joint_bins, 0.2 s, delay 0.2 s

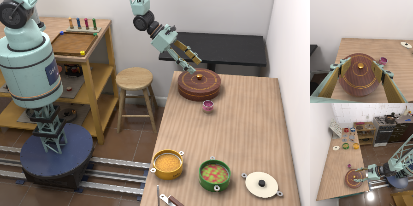R joints -10 49 123 -155 45 -4, 911 49 146, 77 -17 -61, -22 -98 0, 85. Torso joints 216. Camera 1015 -1374 1050, -17 76 -63, 98 19 -4

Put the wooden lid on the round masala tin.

125 118 137 132 127 126 149 128
